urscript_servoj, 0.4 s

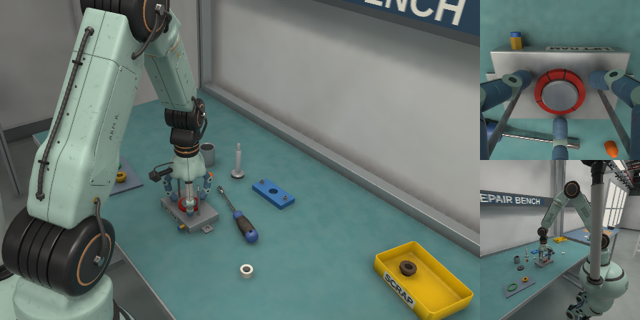R joints -28 22 122 -7 30 -23, 342 193 900, -1 0 -100, 54 84 0, 66, tips 0 -41 146, 35 21 146, -35 21 147. Torso joints 278. Base. Camera -145 -513 1591, 57 61 -55, 74 -67 3
servoj([-0.4900, 0.3784, 2.1285, -0.1219, 0.5239, -0.4074])
rq_move(137)
set_thumb([0.000, -0.041, 0.146])
set_index([0.035, 0.021, 0.146])
set_middle([-0.035, 0.021, 0.147])
set_torso([0.278])
set_base([0.000, 0.000, 0.0000])

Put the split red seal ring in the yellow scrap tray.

servoj([-0.4899, 0.3854, 2.1346, -0.1289, 0.5021, -0.4006])
rq_move(136)
set_index([0.036, 0.020, 0.146])
